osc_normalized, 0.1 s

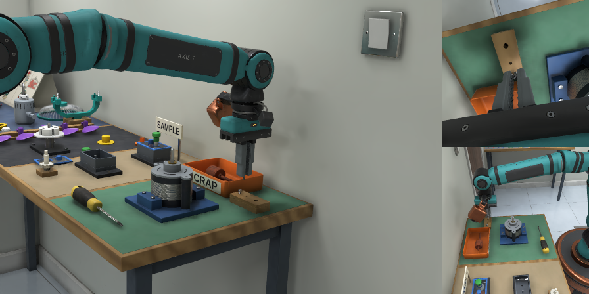R 766 -226 82, 0 0 -100, -94 33 0, 8. Camera -278 -803 442, 83 51 -25, 53 -85 4

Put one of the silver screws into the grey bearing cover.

[-0.119, 0.070, 0.050, 0.000, 0.000, 0.000, 1.00]
